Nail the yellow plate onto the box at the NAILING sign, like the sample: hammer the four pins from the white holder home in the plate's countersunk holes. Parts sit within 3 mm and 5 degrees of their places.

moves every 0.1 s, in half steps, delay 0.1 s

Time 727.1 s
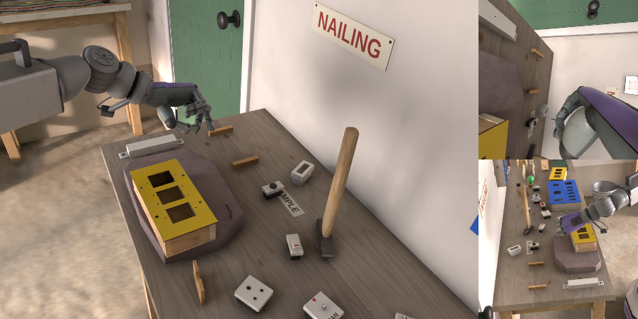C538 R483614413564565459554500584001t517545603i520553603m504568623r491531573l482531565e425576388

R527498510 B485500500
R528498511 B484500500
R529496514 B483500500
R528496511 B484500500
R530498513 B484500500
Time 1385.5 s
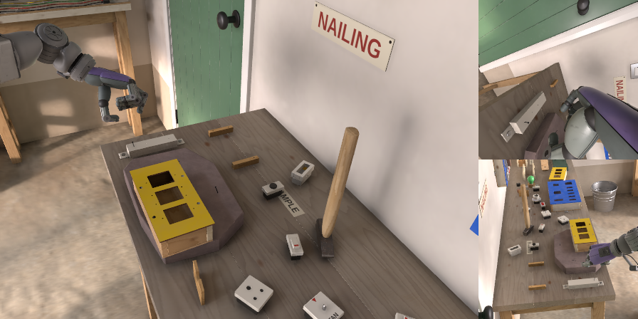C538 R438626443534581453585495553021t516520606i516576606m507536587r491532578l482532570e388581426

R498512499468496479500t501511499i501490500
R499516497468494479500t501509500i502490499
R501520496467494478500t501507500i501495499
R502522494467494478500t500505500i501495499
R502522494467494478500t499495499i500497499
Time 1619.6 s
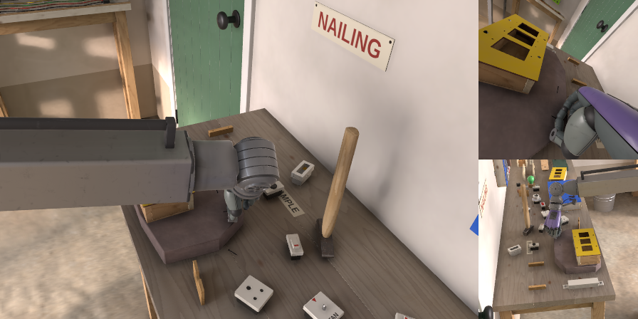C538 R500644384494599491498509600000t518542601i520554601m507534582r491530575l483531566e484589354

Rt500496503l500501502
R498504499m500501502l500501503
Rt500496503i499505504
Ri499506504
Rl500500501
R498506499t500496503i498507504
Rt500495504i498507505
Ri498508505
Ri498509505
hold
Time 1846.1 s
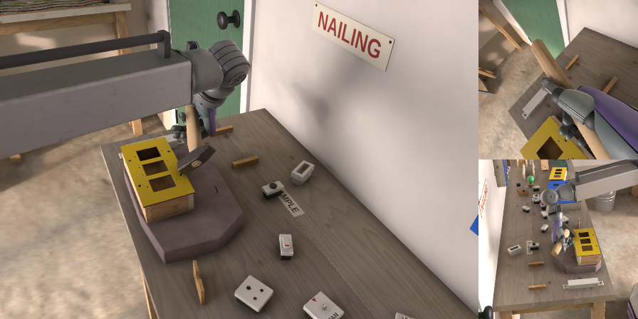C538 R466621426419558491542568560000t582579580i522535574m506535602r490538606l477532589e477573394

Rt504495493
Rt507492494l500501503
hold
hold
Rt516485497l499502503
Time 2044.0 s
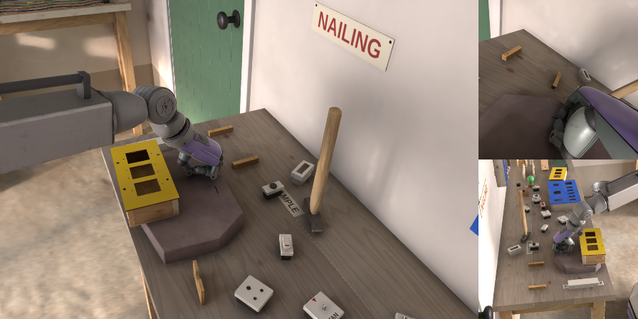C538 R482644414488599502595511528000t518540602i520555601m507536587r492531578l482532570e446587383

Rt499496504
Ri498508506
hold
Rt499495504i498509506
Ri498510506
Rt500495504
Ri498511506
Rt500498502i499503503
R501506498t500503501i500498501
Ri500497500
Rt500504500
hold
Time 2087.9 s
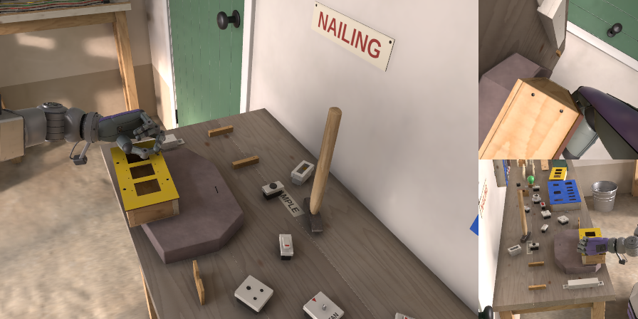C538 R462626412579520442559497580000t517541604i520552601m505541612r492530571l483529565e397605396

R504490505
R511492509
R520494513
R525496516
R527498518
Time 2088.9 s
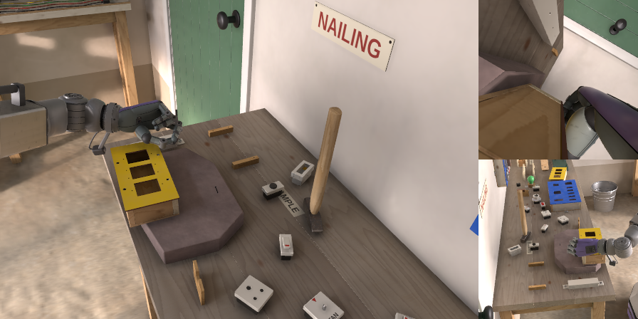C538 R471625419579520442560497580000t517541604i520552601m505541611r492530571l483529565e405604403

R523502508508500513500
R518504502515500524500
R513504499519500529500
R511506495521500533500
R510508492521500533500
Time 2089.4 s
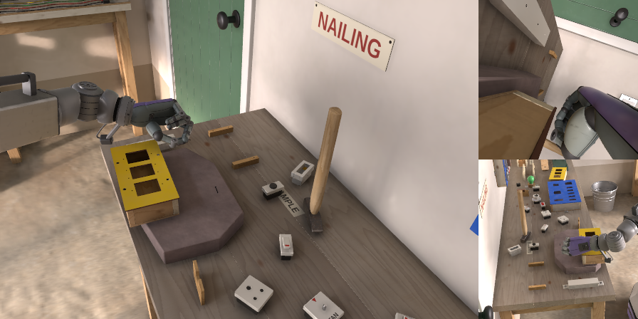C538 R476627421574539445560499580000t517541604i520552601m505541611r492530571l483529565e411599404

R510508492523502534500
R510512492523502534500
R507514493523502534500
R505516492521500533500
R507514493521500533500
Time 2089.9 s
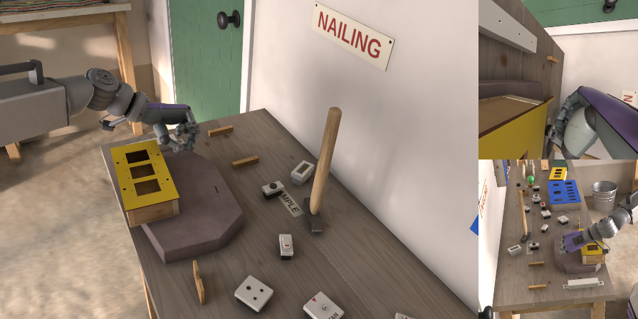C538 R477631420557568454561502579000t517541604i520552601m505541611r492530571l483529565e420590399

R507512493523500534500
R505512492523502534500
R504512493521502533500
R503512495521502533500
R503510495517500528500
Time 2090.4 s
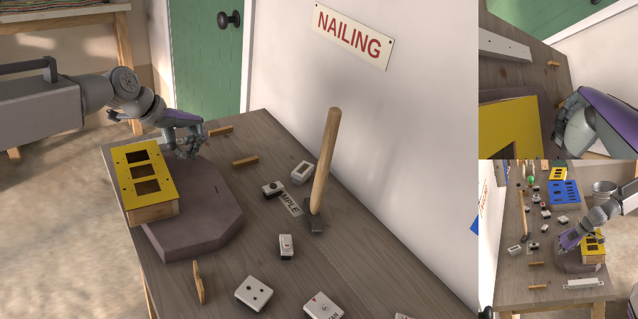C538 R478636420535588468561505579000t517541604i520552601m505541611r492530571l483529565e430585392

R503506495515500522500
R501502496509500511500
R499500497
hold
hold
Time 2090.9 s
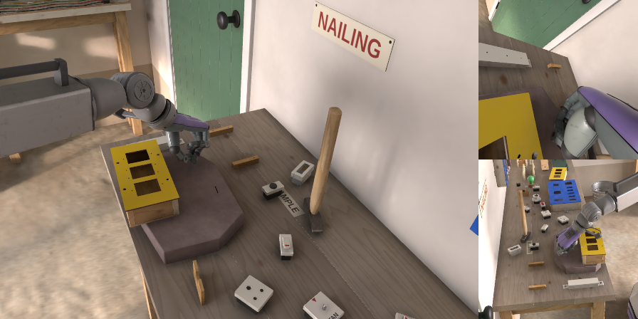C538 R478638419523594476561505579000t517541604i520552601m505541611r492530571l483529565e436584388

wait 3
R502502497
R504506493
R507510490
R507510490
R508508491
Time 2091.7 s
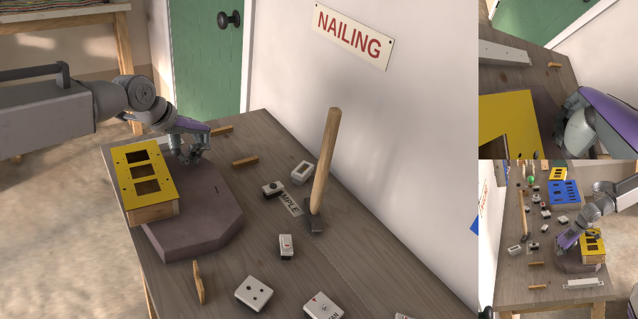C538 R479639419523594476561505579000t517541604i520552601m505541611r492530571l483529565e437585387

R507506493
R503504495
hold
hold
hold
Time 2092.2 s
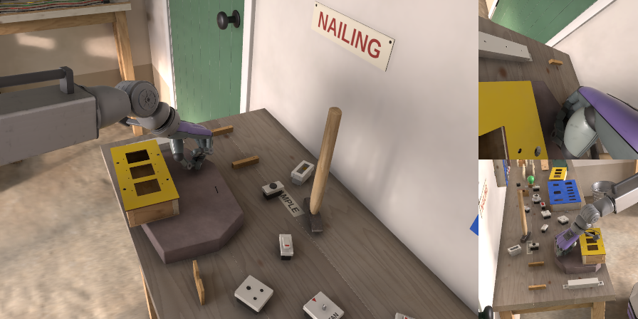C538 R480641418523594476561505579000t517541604i520552601m505541611r492530571l483529565e438587387

Rt501497500i499506502m501495476r499502507l500502504
Rt501494502i499509503
Rt500494502r499501504
Ri499505501r500500502
Rt499498499l500501501
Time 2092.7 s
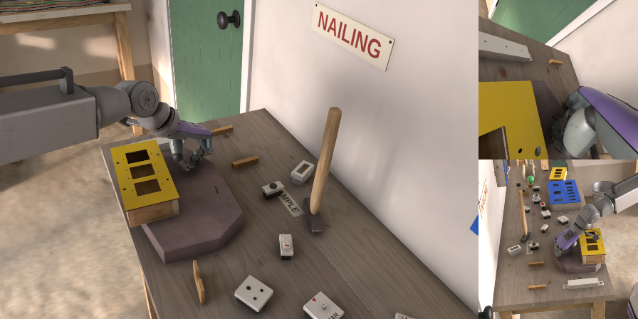C538 R480641418523594476561505579000t518536605i519560604m506536588r491531577l482530568e438587387

hold
Rt500500499l500502502
hold
hold
hold
Rr500500499l500500501
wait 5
R499496497
hold
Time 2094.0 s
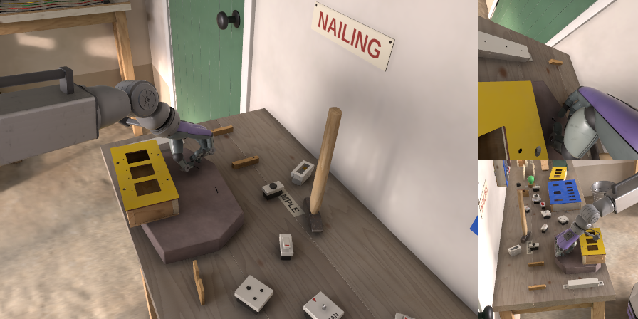C538 R480641418523594476561505579000t517535604i519561604m506536587r492531579l482532570e438587387

R499494497
R499492497
hold
hold
hold
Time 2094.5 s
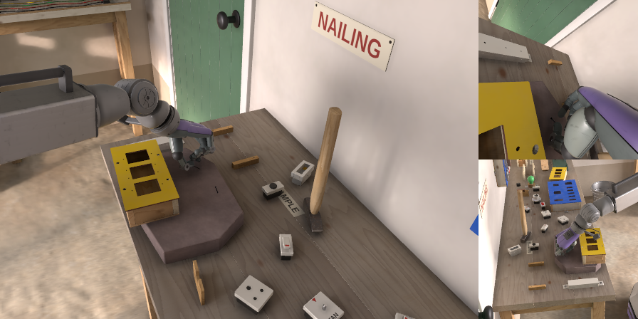C538 R480640418523594476561505579000t517535604i519561604m506536587r492531579l482532570e438586386

R501494496503500507500
R502492494509500515500
R504490491515502524500
R505490489519502529500
R504488486520502532500
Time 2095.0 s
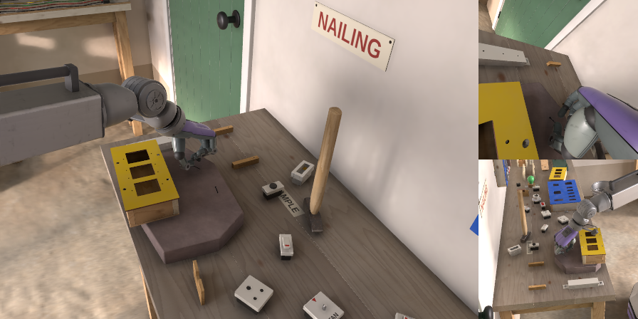C538 R480639417512598483561507579000t517535604i519561604m506536587r492531579l482532570e442584384

R503488488521500530500
R504490491517500525500
R503492492513500520500
hold
R501496496504500505500
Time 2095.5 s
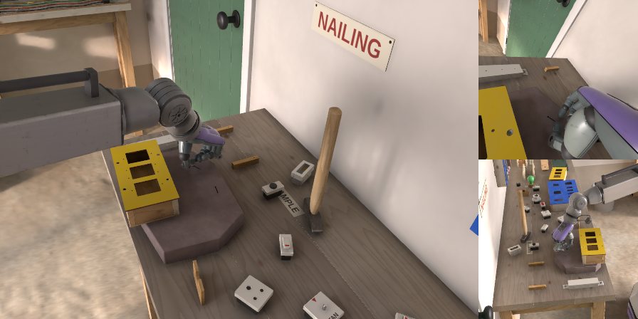C538 R480637415490599496559509580000t517535604i519561604m506536587r492531579l482532570e452582376

hold
hold
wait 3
R500502500501498498500
R501506503501496498500
R501510503501492498500
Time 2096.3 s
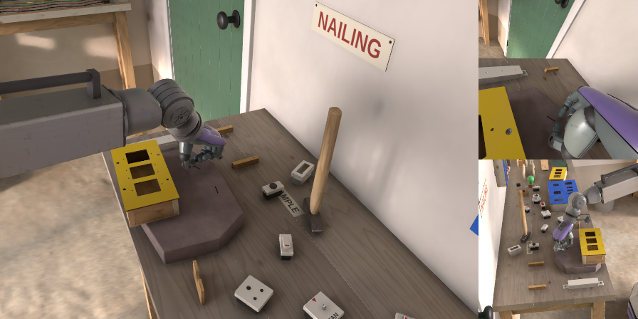C538 R480638415489599497559508581000t517535604i519561604m506536587r492531579l482532570e453582376

R501510503502490497500
R502512504502488497500
R501512506502490497500
R501510506502490497500
R499506502501492498500
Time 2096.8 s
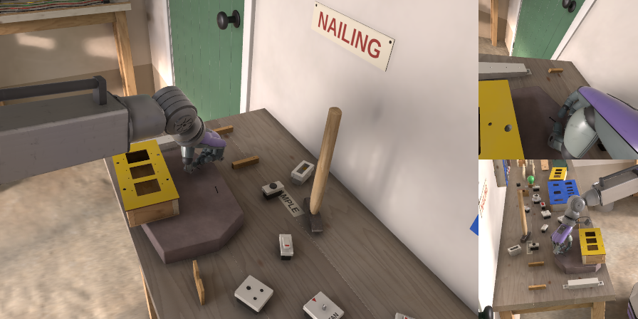C538 R481641417492600498552506585000t517535604i519561604m506536587r492531579l482532570e455585376

R500504500
hold
hold
hold
R499496497
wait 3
R499500497
R499504497
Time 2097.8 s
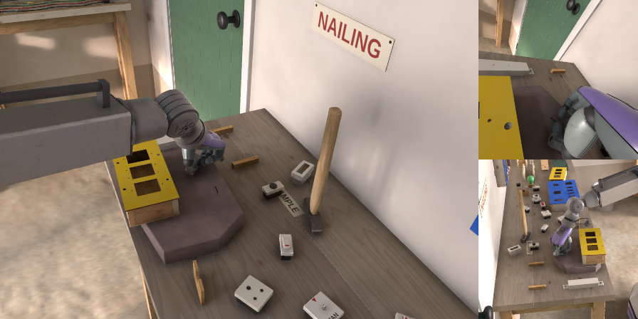C538 R481642418493600498549506587000t517535604i519561604m506536587r492531579l482532570e455586376

R499506497
R498504499
R498502499
Ri500500501
R499500497
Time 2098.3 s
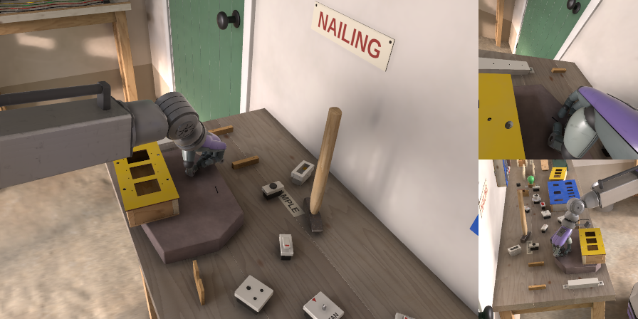C538 R481643418493600498549505587000t517535604i519560603m506536587r492531579l482532570e455587377

hold
hold
hold
hold
R499502497i499501502
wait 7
R499502497t500501500i500500501
Rt500503499i500498499m500500499r500500498l500500499
Rt501507497i501494497m500498496r500499496l501499497
R498500496t502510495i502491495m500498496l501499496
Rt501508496m500498496r500499496l502499496
R499498497t499497502i499504502m500501503r500501502l500501502
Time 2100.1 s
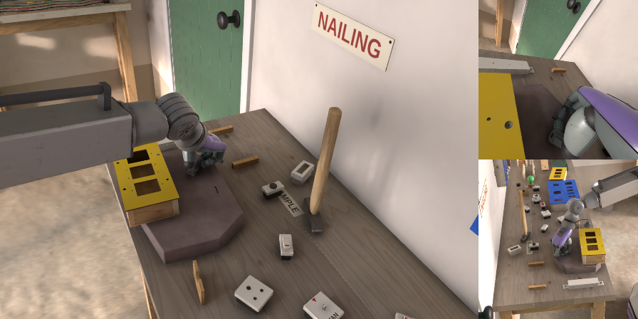C538 R481644418493600498549506587000t518541602i520555601m506535584r492531576l482531568e455588376

R499500497m500501503l500501502
R499502497
R499502497m500501502l500501502
Rt500498501i499502502l500500503
Rt500497502m500501501l500500502
Ri499503503
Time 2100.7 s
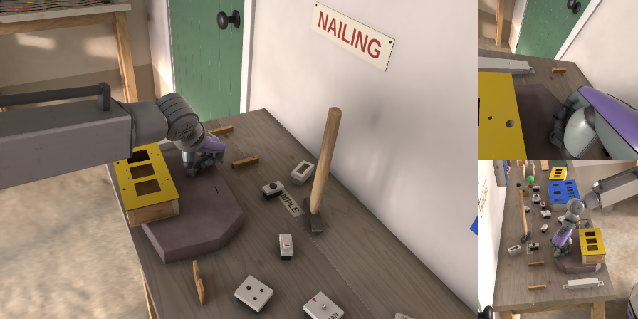C538 R481644418493600498549505587000t517539603i519556602m506536587r492532578l482532570e455588376

hold
Ri499504503
Rt501498502i499504503
hold
Ri499504504
Rt500500502i499501502
Rt500504501i500497500
Ri501496499
R501502498
hold
R500502500
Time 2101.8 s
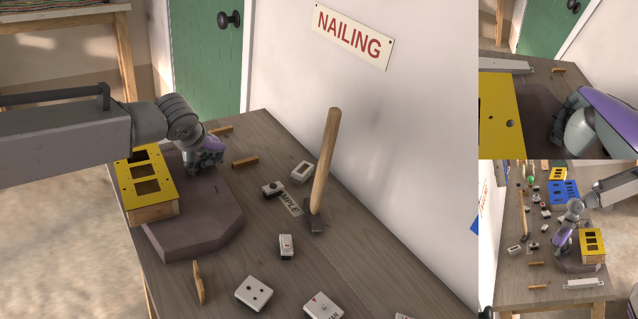C538 R481644417493600498549505587000t518541604i520554603m506536587r492532578l482532570e455588376

Rt500497500i500499500
Rt500500499i500497498m500499498r500499498l500500499
Rt501502498i501495497m500498496r500499496l501499496
R499500497m500498496
R499500497t501503499m500498496r500499496l502499496
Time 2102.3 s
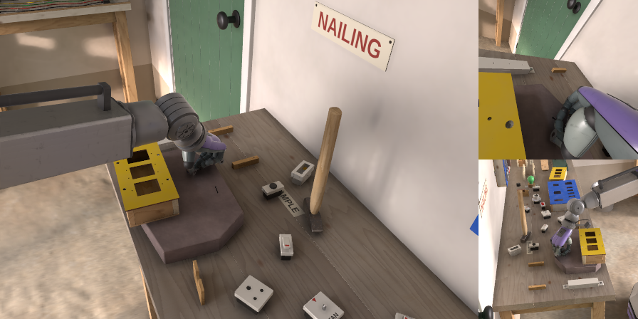C538 R481644418493600498549506587000t517541603i520552602m506535585r492531577l482532569e455588377

Rt500504499i500496498m500498496r500499496l501500496
Rm500498496r500499496l501500496
R499502497m500499496r500499496l501499496
Rt501504499m500499496r500499496l501500496
Rt501503499i501497498m500499496r500499496
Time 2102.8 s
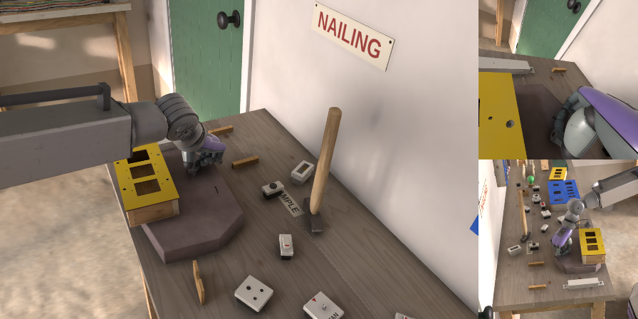C538 R481644418493600498549506587000t517542602i520551602m506532579r492530572l484531562e455588376

Rr500499496l500501499
Rm500500498
Rm500501499r500500497
Rl500500501
hold
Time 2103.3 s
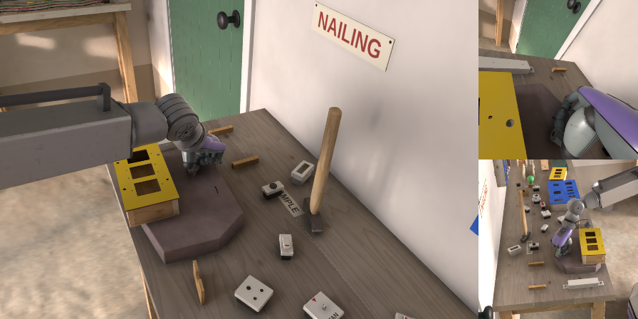C538 R481644418493600498549505587000t518542602i521551602m506532575r492529568l484531559e455588376

Rl500500502
R500500500500504500500
R500500500500512500500
R499500497500522500500
R499500497500532500500
R499500497500538500500
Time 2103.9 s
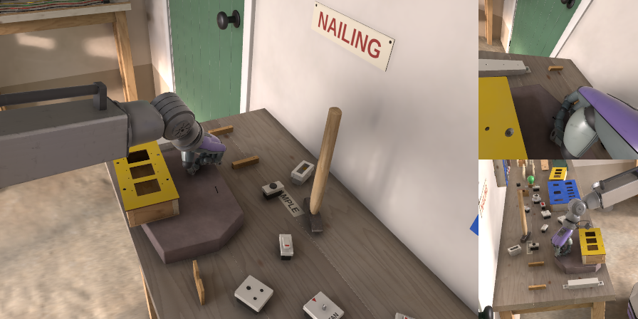C538 R481644418492600498558506582000t518542602i521551602m506533575r492529567l483531560e454588377

R499500497501542498500
R499500497501542498500
R499500497500540500500
R501500496500540500500
R501500496500540500500
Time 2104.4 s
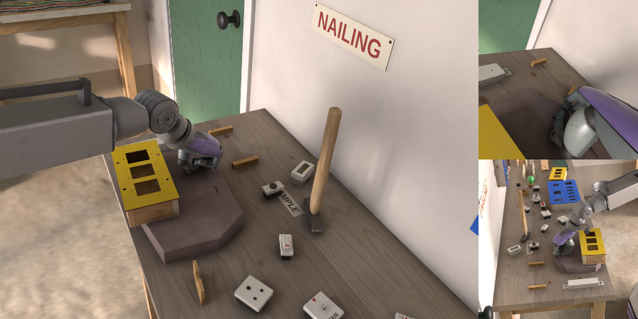C538 R481644418492600501582505557000t518542602i521551602m506533575r492529567l483531560e447588380

R499500497500542500500
R499500497500542500500
R499500497500540500500
R498500496500540500500
R498500496500540500500
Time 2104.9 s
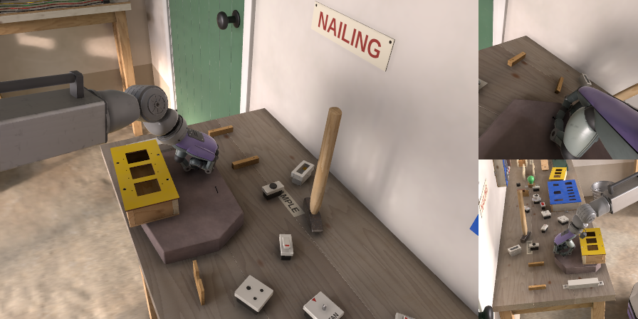C538 R481644418493600504596505526000t518542602i521551602m506533575r492529567l483531560e442588385

R497500498500542500500
R497500498500542500500
R497500498500542500500
R498500496498540499500
R498498496498540499500
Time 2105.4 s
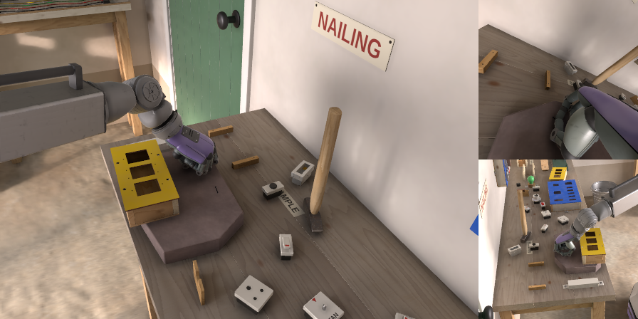C538 R480644418495600507599506492000t518542602i521551602m506533575r492529567l483531560e439588393

R498500496500540500500
R495500497500542500500
R494500498500542500500
R492500497500540500500
R495500497500540500500
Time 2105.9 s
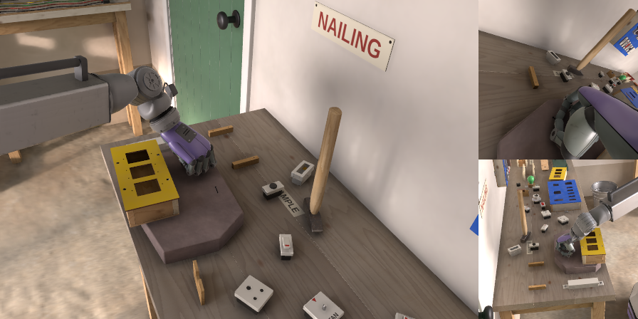C538 R479644417498600508591505458000t518542602i521551602m506533575r492529567l483531560e439588401

R495500497499540502500
R495498497499542502500
R492500497500540500500
R494500498500536500500
R495498497500530500500
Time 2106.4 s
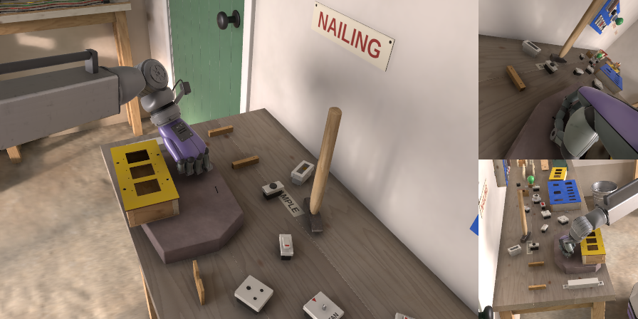C538 R478644417501600508571505430000t518542602i521551602m506533575r492529567l483531560e441588409

R497498498499520502500
R497500498500510500500
hold
R499500497
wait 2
R499498497t500501500i500499499r500500499l500500501
R499496497t500501500i500501500r500500501l500500501
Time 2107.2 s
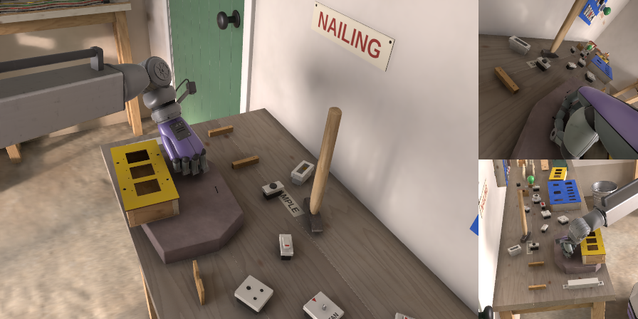C538 R478644417502600508562505422000t518542602i521551602m506533575r492529567l483531560e442588412

Rt500499500r499500500l501500500
R501496498t500498501i500502501m500500501r500500501l500500501
Rt500494501i499506502m500502506r500500503l500500506
Rt500494501i499507502m500503509r500501506l500501505
R499496497t500495501i498506501m500503509r499502506l500501505
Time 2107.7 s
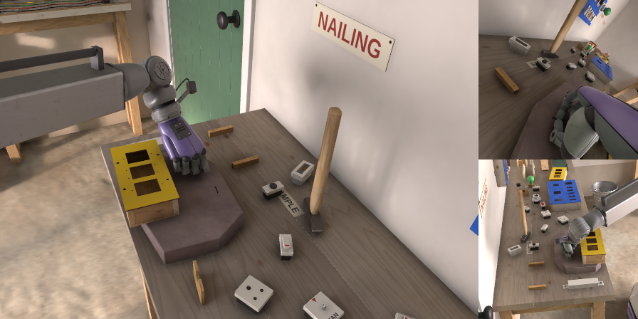C538 R478644417501600508562505422000t517539603i521554603m506533576r492529569l483531561e442588412

Rt500498500m500502506r499502505l500501504
R499496497i498503501m500501504
R499496497t500501500i499501501r500501503l500501502
R499494497l500501502
R499494497l500501502
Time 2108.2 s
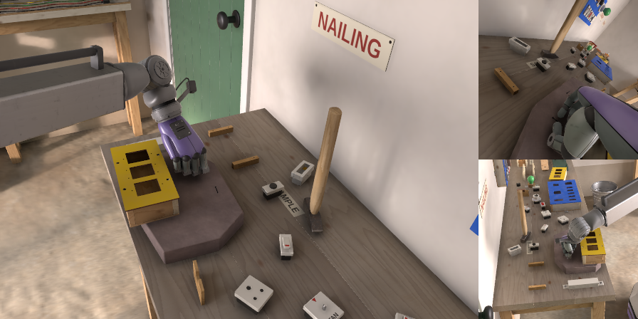C538 R478643417501600508562505422000t518535604i519561604m506536586r491531577l482532567e442588412

R499490497l500500503
R499486497
R499480497l500500501
R499478497l500500501
R498482499
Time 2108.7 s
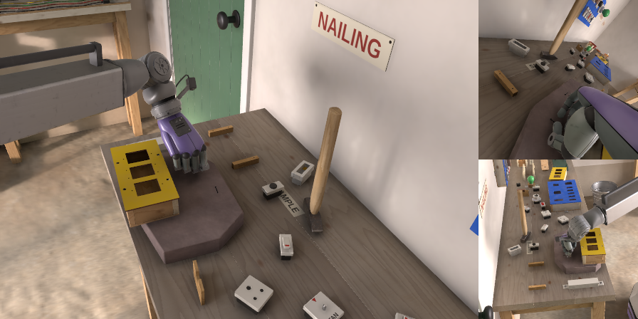C538 R478641417501600508562505422000t517536604i518561605m506536586r491531578l482532570e442586412

hold
hold
hold
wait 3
R504498493502492501500
R508498488502484501500
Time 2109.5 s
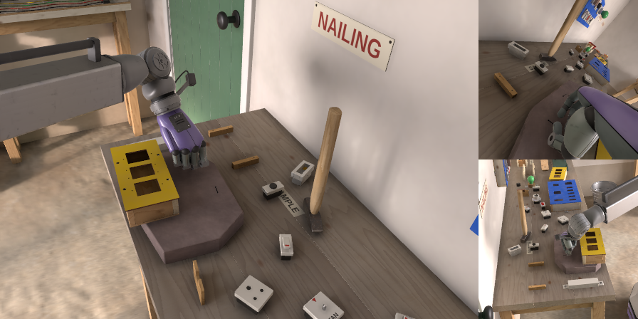C538 R478639417501600508563505422000t517536604i518561605m506536586r491531578l482532570e442584412

R510498481500472500500
R512498479500466500500
R514498476500462500500
R514498476500462500500
R514498476500462500500
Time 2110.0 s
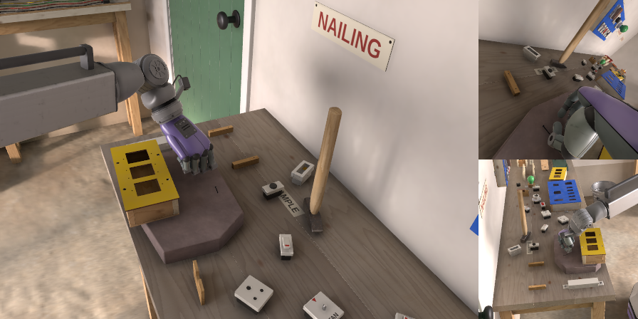C538 R481639412498600508581506441000t517536604i518561605m506536586r491531578l482532570e442584403

R514498476500460500500
R514498476501460498500
R514498476501462498500
R514500476501462498500
R515500477500462500500
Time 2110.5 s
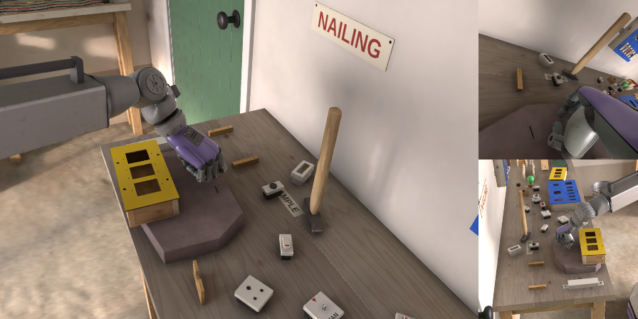C538 R484639407496600507596505471000t517536604i518561605m506536586r491531578l482532570e442584390

R514498476500462500500
R514498476502462501500
R514498476502462501500
R516498475500462500500
R515498477501460498500
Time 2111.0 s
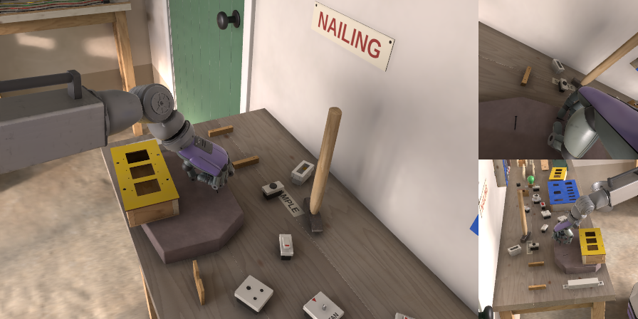C538 R488639402494600505600506505000t517536604i518561605m506536586r491531578l482532570e445584378

R514498476501462498500
R510498481502468501500
R508498484502476501500
R505498492500486500500
hold
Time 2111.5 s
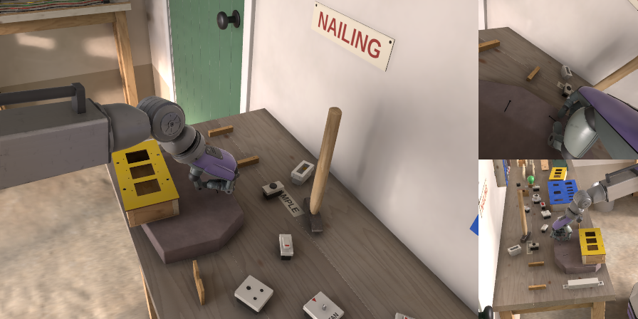C538 R491639397493600504595506531000t517536604i518561605m506536586r491531578l482532570e450584368

R498498499
hold
hold
R499498497
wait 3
R501502498
R504506501
R505510503
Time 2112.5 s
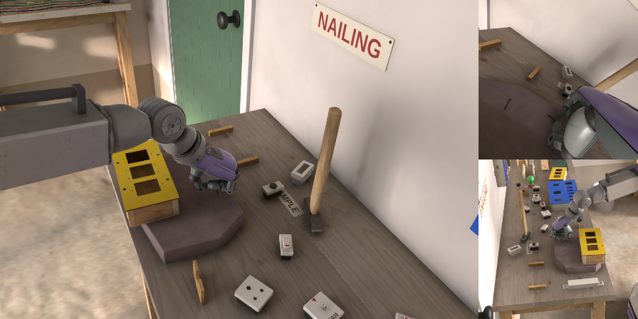C538 R491639397493600503595506532000t517536604i518561605m506536586r491531578l482532570e450584367

R505510503500498500500
R505510503
R506508502
hold
hold
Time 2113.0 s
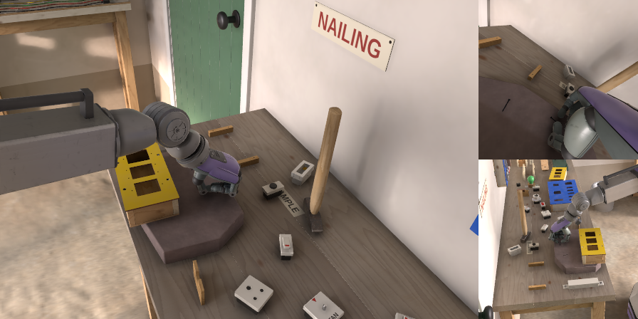C538 R493642398493600503594506533000t517536604i518561605m506536586r491531578l482532570e452586368

hold
hold
hold
R498498499
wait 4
R498500499
R498504499
R499506497
R499506497
